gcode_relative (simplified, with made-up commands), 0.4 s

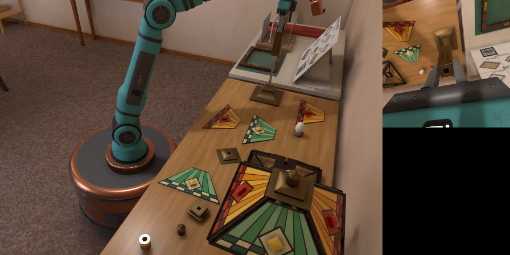R 485 599 359, 0 0 -100, -32 95 0, 31. Base. Camera 1061 -620 809, -53 58 -62, 74 68 1

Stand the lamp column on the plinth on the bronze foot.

G91 G1 X0.5 Y0.6 Z-32.6 A0.0 B0.0 C0.0 S0.0
